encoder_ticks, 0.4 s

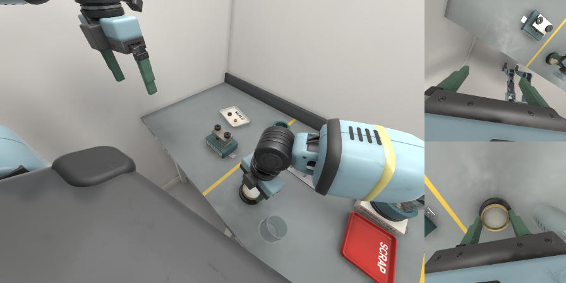R joints 125 7 -107 103 93 -73 122, 407 31 854, 0 0 -100, -47 -88 0, 58. L joints 21 116 31 116 124 -98 37, 369 381 1128, 0 0 -100, 0 -100 0, 110. Torso joints 390. Base. Camera 186 42 1290, 56 35 -75, 53 -85 0
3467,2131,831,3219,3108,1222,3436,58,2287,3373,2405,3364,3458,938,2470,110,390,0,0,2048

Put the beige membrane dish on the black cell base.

3468,2131,832,3220,3108,1221,3436,70,2288,3373,2405,3363,3458,938,2470,110,390,0,0,2048
